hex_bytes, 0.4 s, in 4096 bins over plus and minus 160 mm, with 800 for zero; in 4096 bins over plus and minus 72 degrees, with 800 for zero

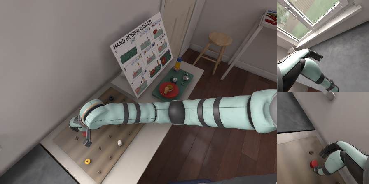R -216 560 221, 0 100 0, -95 0 31, 34, tips 13 16 105, 20 62 105, 5 63 105. L -112 294 -304, 0 100 0, 100 0 8, 81, tips 13 10 103, 18 -89 104, 3 -90 105. Base. Camera 612, 2 79 61, 100 -3 0

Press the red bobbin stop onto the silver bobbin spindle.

7FC80A819800800800B4D80084B7EE7FE7CC7F17FF7E47F0800800800800800800000800800800800800800800800800800800800
